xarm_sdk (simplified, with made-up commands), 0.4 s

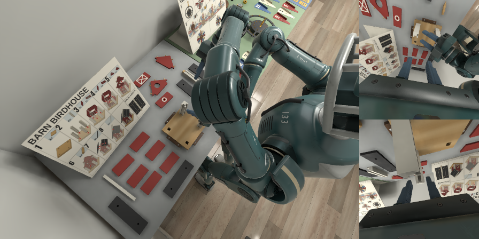R 381 146 127, 78 16 -60, -20 98 0, 36. L 399 119 304, -8 40 -91, -98 -20 0, 36. Base. Camera 213 465 819, 22 -32 -92, -66 -75 10
right.set_servo_cartesian([380.8, 145.9, 127.1, 179.9, 53.0, -168.5])
right.set_gripper_position(277)
left.set_servo_cartesian([399.4, 119.3, 304.0, -179.8, 24.4, -78.5])
left.set_gripper_position(279)
base.move(0.0, 0.0, 0.0)

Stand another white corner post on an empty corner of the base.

right.set_servo_cartesian([378.1, 145.9, 128.8, 179.9, 53.0, -168.5])
base.move(-0.2, 0.0, 0.0)
